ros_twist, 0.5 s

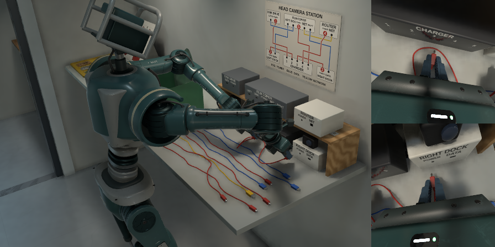R 564 -222 47, 57 0 -82, 0 -100 0, 11. L 565 -20 45, 57 1 -82, 0 -100 -1, 11. Base. Camera -390 -1240 933, 40 79 -46, 86 -49 -9

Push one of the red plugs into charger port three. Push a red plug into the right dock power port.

right_twist: {linear: {x: 0.045, y: -0.019, z: 0.003}, angular: {x: 0.01, y: -0.02, z: 0.02}}
right_gripper: {position: 0.000}
left_twist: {linear: {x: 0.044, y: 0.020, z: 0.007}, angular: {x: -0.01, y: -0.01, z: 0.00}}
left_gripper: {position: 0.000}
cmd_vel: {linear: {x: 0.000, y: 0.000}, angular: {z: 0.000}}
